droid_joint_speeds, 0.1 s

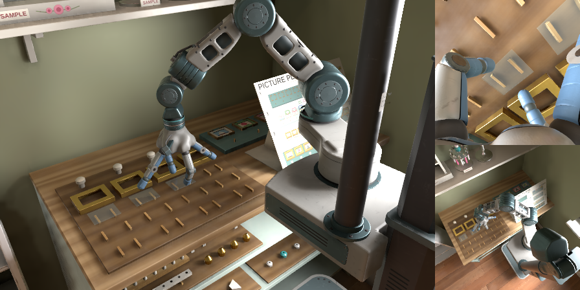R joints 24 -78 36 102 0 42 53, 448 253 46, -1 0 -100, 100 1 -1, 58, tips 0 -38 158, 124 0 138, 0 39 157, -124 0 138. Torso joints 546. Base. Camera -375 694 645, 72 -51 -48, -59 -80 -4

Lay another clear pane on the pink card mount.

[-0.01, 0.01, 0.11, 0.00, 0.00, -0.12, 0.00, 0.64, 0.000, 0.000, 0.000, 0.000, 0.000, 0.000, 0.000, 0.000, 0.000, 0.000, 0.000, 0.000, 0.000, 0.000, 0.000, 0.00]
